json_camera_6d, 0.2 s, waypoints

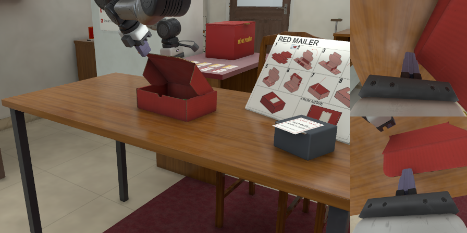R -104 -229 1251, 41 63 66, 73 21 -65, 0. L -2 -182 1464, 13 93 35, -53 36 -77, 0. Base. Camera 1208, -1 -95 -32
{"right": {"position": [-0.104, -0.229, 1.251], "rotation": [0.546, -0.747, 0.378, 0.733, 0.208, -0.648], "gripper": 0.000}, "left": {"position": [-0.002, -0.182, 1.464], "rotation": [0.836, 0.088, -0.542, -0.534, 0.358, -0.766], "gripper": 0.000}, "base": [0.000, 0.000, 0.000]}

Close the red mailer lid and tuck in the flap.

{"right": {"position": [-0.105, -0.227, 1.250], "rotation": [0.501, -0.807, 0.312, 0.732, 0.204, -0.650], "gripper": 0.000}, "left": {"position": [0.025, -0.164, 1.458], "rotation": [0.768, 0.175, -0.616, -0.638, 0.280, -0.717], "gripper": 0.000}, "base": [0.000, 0.000, 0.000]}
